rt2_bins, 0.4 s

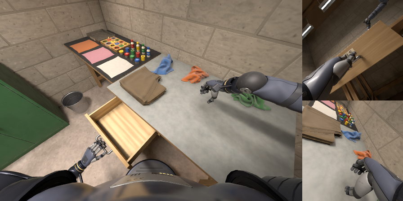R 478 -302 938, 0 0 -100, 98 17 0, 50, tips 15 14 124, 21 79 125, 4 79 126, -12 80 122, -27 82 109. L 278 298 648, 65 -58 -50, -37 34 -87, 0, tips 64 -95 80, 23 -82 106, 5 -84 111, -13 -79 107, -32 -98 105. Base. Head 0 53. Camera 125 -2 1365, 61 0 -80, 0 -100 0

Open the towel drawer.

0 128 128 128 128 128 128 121 128 128 128 128 128 128 128 128 128 128 128 128 128 128 128 122 133 128 128 128 128 255 128 128 128 128 128 128 128 128 128 128 128 128 127 127 128 128 128 128 128 128
